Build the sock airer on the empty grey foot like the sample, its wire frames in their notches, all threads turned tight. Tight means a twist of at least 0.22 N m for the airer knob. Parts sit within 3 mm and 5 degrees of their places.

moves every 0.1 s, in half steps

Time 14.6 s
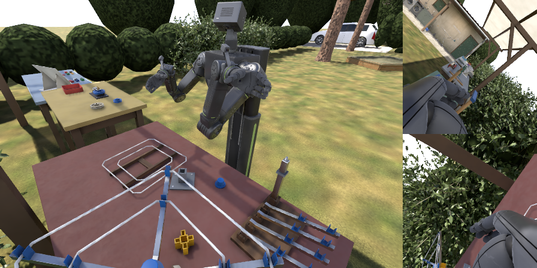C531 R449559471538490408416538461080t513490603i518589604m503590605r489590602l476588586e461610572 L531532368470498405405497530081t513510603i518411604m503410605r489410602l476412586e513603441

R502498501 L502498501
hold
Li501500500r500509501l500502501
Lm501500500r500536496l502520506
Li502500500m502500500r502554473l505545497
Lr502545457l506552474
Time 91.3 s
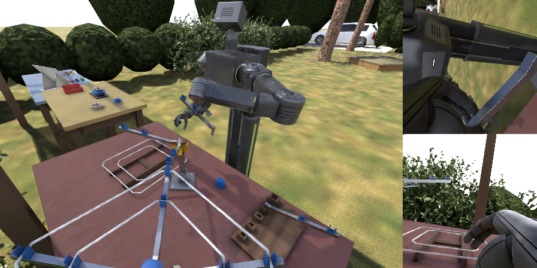C531 R471639504493560420429441462040t512513604i520565605m505565605r492534556l483533550e527608609 L498588444457581539433501426008t513472605i521452606m505451605r491464547l482465543e570557392

L489516558501546498500e414462494
Re500500500 L490520565501546498500e410466502
Re500500500 L494524567501544498500e411468506
L498524562501538498500e420468510
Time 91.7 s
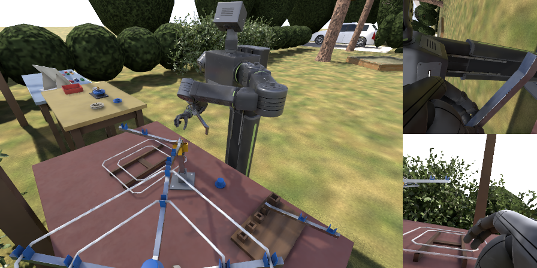C531 R471639504493560420429441462040t512513604i520565605m505565605r492534556l483533550e527608609 L497591455470582549416502446008t513472605i521452606m505451605r491464547l482465543e555550391

L501520555502530501500e434474512
L504518547502522501500e447474513
L506516544500518500500e454480511
L507518542500516500500e453476515
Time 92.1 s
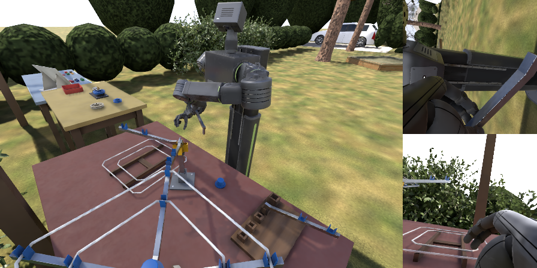C531 R471639504493560420429441462040t512513604i520565605m505565605r492534556l483533550e527608609 L497595464479581554408502460008t513472605i521452606m505451605r491464547l482465543e544546394

L507518542500514500500e454478516
L507518540500512500500e462484513
L510518539500510500500
L511516537500508500500
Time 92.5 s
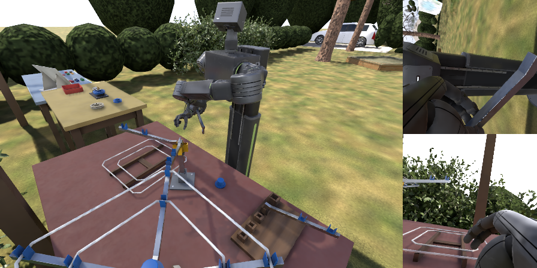C531 R471639504493560420429441462040t512513604i520565605m505565605r492534556l483533550e527608609 L499598470483582555405503468008t513472605i521452606m505451605r491464547l482465543e537543396

L510514532502506501500
L507508520
hold
L503500503
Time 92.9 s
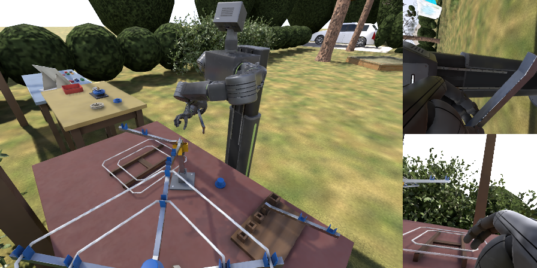C531 R471639504493560420429441462040t512513604i520565605m505565605r492534556l483533550e527608609 L500600475485581557405503470008t513472605i521452606m505451605r491464547l482465543e534544397

hold
hold
Lt501489496m500503499
hold
R503500499 L503500499
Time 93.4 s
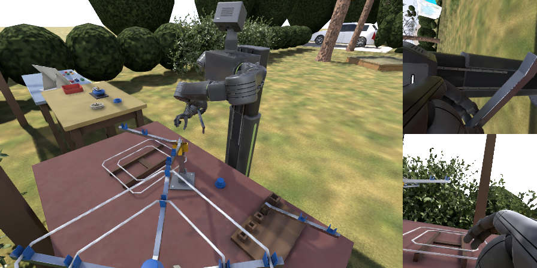C531 R471639504493560420429441462040t512513604i520565605m505565605r492534556l483533550e527608609 L500600475485581557405503470008t512472605i521452606m505451606r491464547l482465543e534544397

hold
hold
hold
hold
R502496501 L502496501
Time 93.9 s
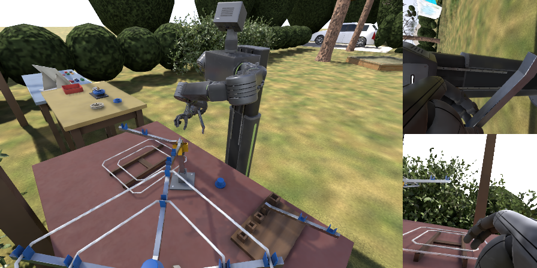C531 R471639504493560420429441462040t512513604i520565605m505565605r492534556l483533550e527608609 L500600474485581557405503470008t512472604i521452606m505451606r491464547l482465543e535544397

R502486501e503488497 L502486501e497484501
R502470501e503472497 L502470501e497468501
R502454501e503456499 L502454501e497452501
R501440503e498446504 L502440501e500446500
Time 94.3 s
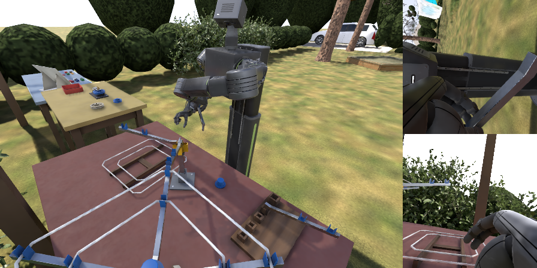C531 R471634504493560420429441462040t512513604i520565605m505565605r492534556l483533550e528604609 L500595474485581557405503470008t512472604i521452606m505451606r491464547l482465543e535540397

R501436503e497444503 L502436501e500444500
R502438501e497444503 L502436501e500444500
R502444501e498446499 L502444501e497446501
R502444501e500446500 L502444501e497446501
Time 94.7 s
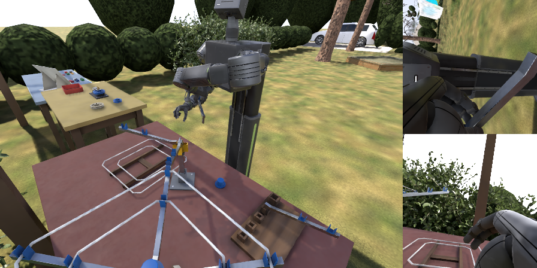C531 R471623504493560420429441462040t512513604i520565605m505565605r492534556l483533550e527594609 L500585474485581557405503470008t512472604i521452606m505451606r491464547l482465543e535530397

R500446500e501448498 L502446501t503489497i498508497m500505498e497446501
R502446501e501448498 L501446503e497446501
R502448501e501448498 L503448503e497448501
R502446501e500448500 L504448502e497448501
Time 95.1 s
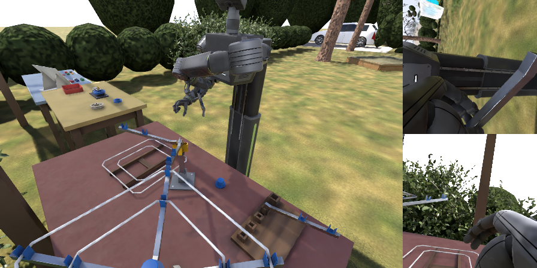C531 R471614504493560420429441462040t512513604i520565605m505565605r492534556l483533550e528585609 L500575475485581557405503470008t513472605i521453606m506451605r491464547l482465543e535521397

R502448501e498448499 L502448501e498450499
R502456501e502450496 L502456501e497452501
R502472501e502462494 L502470501e496466500
Re502480494
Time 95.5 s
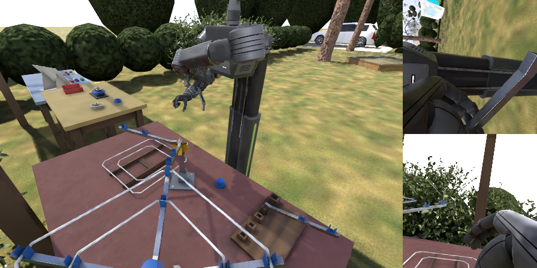C531 R471607504493560420429441462040t512513604i520565605m505565605r492534556l483533550e528577609 L500569474485581557405503470008t513472605i521453606m506451605r491464547l482465543e535513397

hold
hold
hold
hold
B501503497
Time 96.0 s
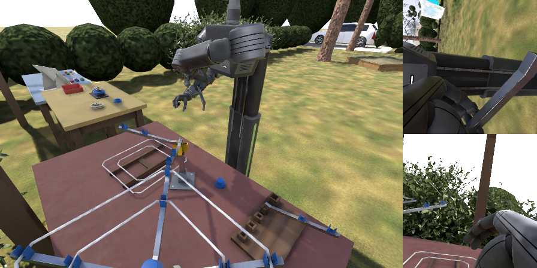C531 R471607504493560420429441462040t512513604i520565605m505565605r492534556l483533550e528576608 L500569474485581557405503470008t513472605i521453606m506451605r491464547l482465543e535512397

B506511490
B513523479
B520535468
B526544459
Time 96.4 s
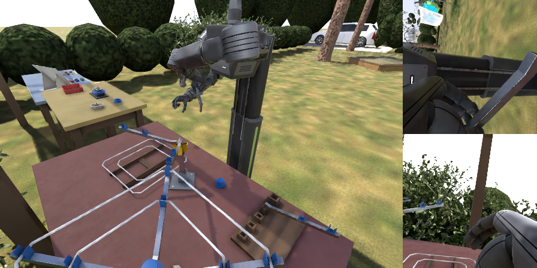C531 R470607498488559420426441467040t512513604i520565605m505565605r492534556l483533550e533576600 L497568467488581557403502477008t513472605i521453606m506451605r491464547l482465543e529512389

B530551453
B533556449
B534557447
B533555449
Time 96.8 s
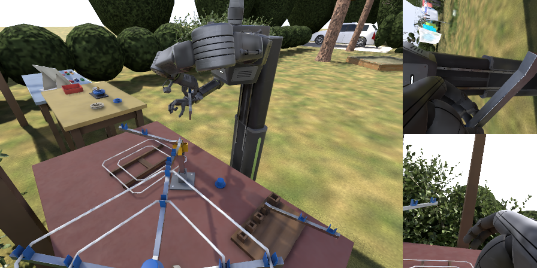C531 R467607483476560423422441478040t512513604i520565605m505565605r492534556l483533550e543576577 L489569448497581559400503491008t513472605i521453606m506451605r491464547l482465543e509512368

B530549453
L500500504498500499500 B525542460
B519533469
B512522480
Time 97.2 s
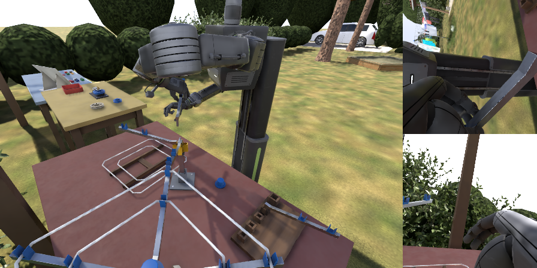C531 R462607473468560426420441486040t512513604i520565605m505565605r492534556l483533550e549576557 L480569436504581558400503502008t513472605i521453606m506451605r491464547l482465543e490512353

B505510491
L506496507t503489497i498507498m499504498
hold
hold
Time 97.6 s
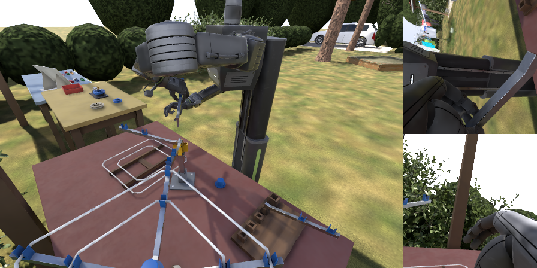C531 R462607473468559426420441487040t512513604i520565605m505565605r492534556l483533550e550576554 L481568437504581558400503503008t513472605i521453606m505452605r491464547l482465543e488512351

hold
hold
hold
hold
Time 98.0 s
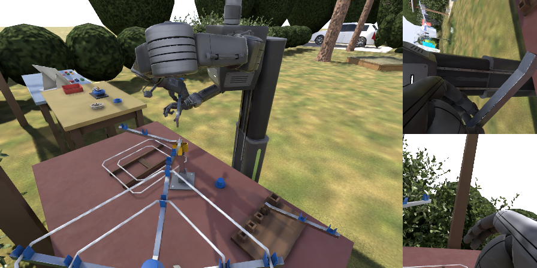C531 R462607473468560427420441487040t512513604i520565605m505565605r492534556l483533550e549576554 L480569436504581558400503502008t513472605i521453606m505452605r491464547l482465543e488512351

hold
hold
hold
hold
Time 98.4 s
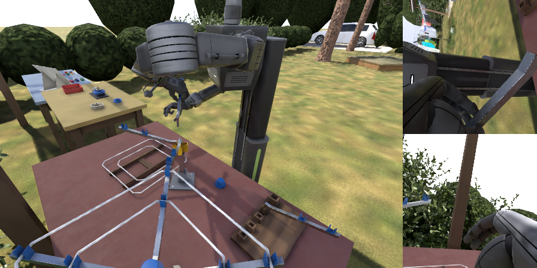C531 R462607473468560426420441487040t512513604i520565605m505565605r492534556l483533550e549576554 L480569436504581558400503502008t513472605i521453606m505452605r491464547l482465543e488512351

hold
hold
Re492498508
hold
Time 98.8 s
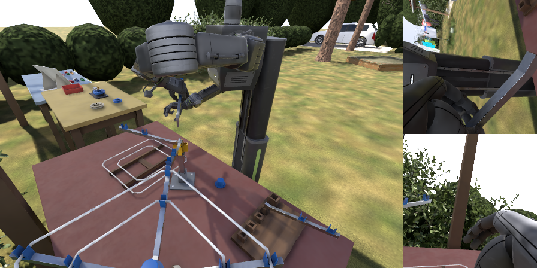C531 R462607473468559426420441487040t512513604i520565605m505565605r492534556l483533550e549576554 L480569436504581558400503502008t513472605i521453606m505452605r491464547l482465543e488512351

Re485496515
hold
Re485496515
hold
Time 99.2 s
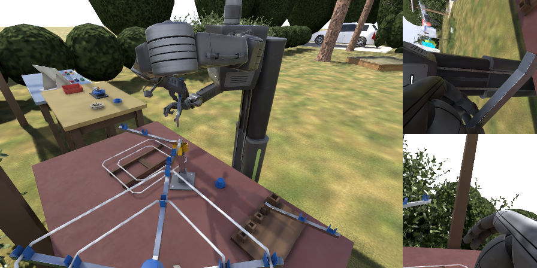C531 R462607473468560426420441487040t512513604i520565605m505565605r492534556l483533550e547575556 L480569436504581558400503502008t513472605i521453606m505452605r491464547l482465543e488512351

Re482496516
Re482496516
Re476496520
R504502495e478498517 L502504501t501489497
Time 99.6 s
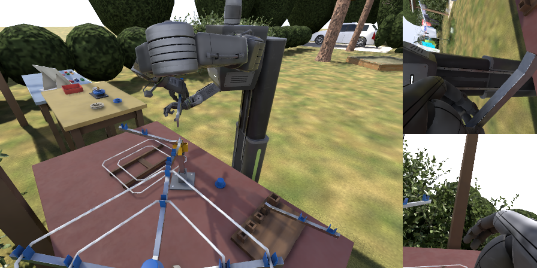C531 R462607473468559426420441487040t512513604i520565605m505565605r492534556l483533550e544575559 L480569436504581558400503502008t513472605i521453606m505452605r491464547l482465543e488512351

R508514482 L504520502498500499500
R512528462 L506538502
R514544430503500497500 L507560503497500497500
R518552404507500494500 L510568502497500497500
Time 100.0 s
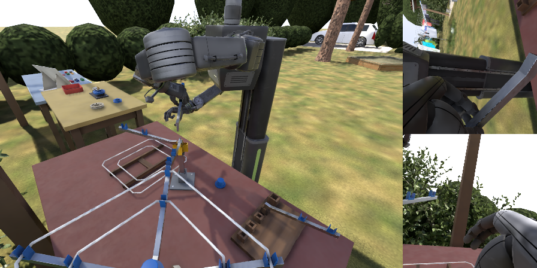C531 R464613465468560427420442487040t512513604i520565605m505565605r492534556l483533550e543578556 L481576436505582557400504502008t512473605i521453606m505452605r491464547l482465543e487515352

R519548380509500489500 L508562501495500496500
R526540374509500489500 L506546500
R539532384508500490500 L504526500
R562530402503498497500
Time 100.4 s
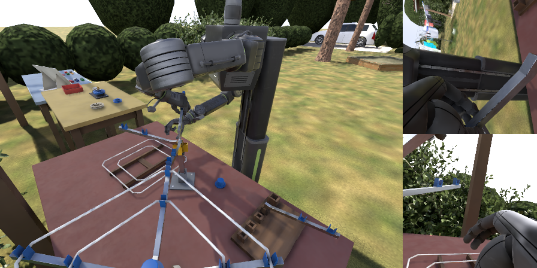C531 R468620444471565430417447484040t512513604i520565605m505565605r492534556l483533550e553586529 L482584436506583556400506502008t512473605i521453606m505452605r491464547l482465543e484519354

R588530428497498503500
R611528451492498508500
R623524475490500509500 L500498504
R619516491490500509500
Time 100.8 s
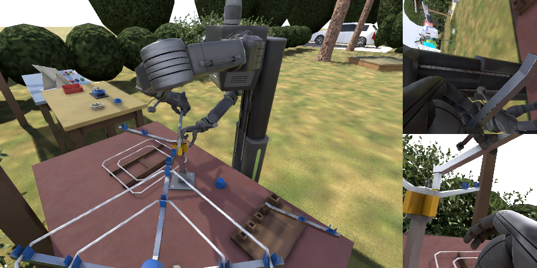C531 R486624436469562428419443486040t512513604i520565605m505565605r492534556l483533550e554585529 L481584436506583556400506502008t512473605i521453606m505452605r491464547l482465543e484520354

R594506498
R563500500
R532498500499498502500
hold
